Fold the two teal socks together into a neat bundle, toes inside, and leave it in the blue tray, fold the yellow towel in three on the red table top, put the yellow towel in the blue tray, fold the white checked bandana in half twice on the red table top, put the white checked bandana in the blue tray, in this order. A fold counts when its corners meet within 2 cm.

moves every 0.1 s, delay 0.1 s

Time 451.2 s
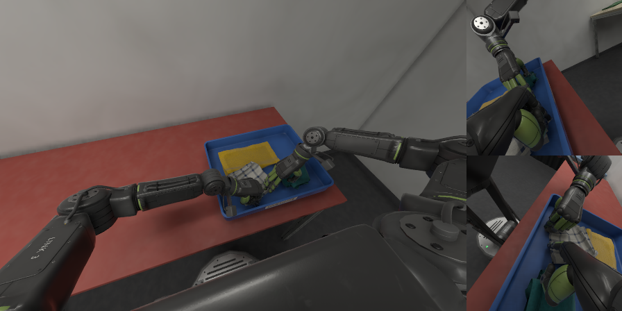C551 R553645329525596484405521479071t521544581i524624615m504637616r485631609l471604602e614565298 L521647313527596487410520463000t521456580i518454624m506456574r490460566l477461560e416592284

Ri500503498 L495501498
Ri500503498 L493500498
R500500499i500503498 L492501498
Ri500503498 L493500499
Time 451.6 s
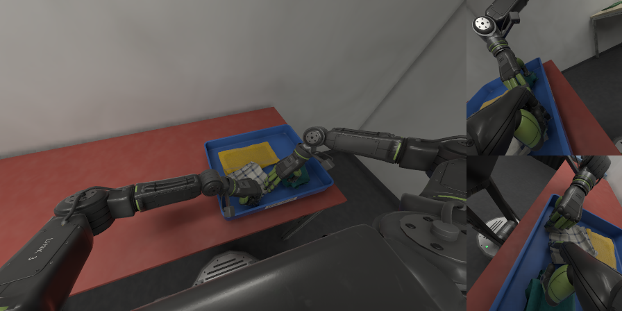C551 R553645329525596484405521479073t521544581i524628612m504637616r485631609l471604602e614565298 L519647313527596488410520462000t521456580i517451625m506456574r490460566l477461560e414592283

R499499499i501503498 L493500499
Ri501503498 L492500499i500502499
L493500500
R500500498 L493500500i500502499
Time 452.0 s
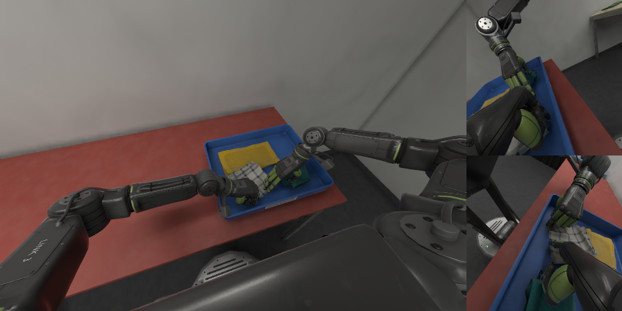C551 R553645329525596484405521479075t521545581i525631610m504637615r485631609l471604602e614565298 L516647313527596487410520462000t521456580i517452625m506456574r490460566l477461560e412591282

Ri500501499 L494500500i500501500
R500499499 L496499500i500502500
L497500500
Ri500503498 Li500501500
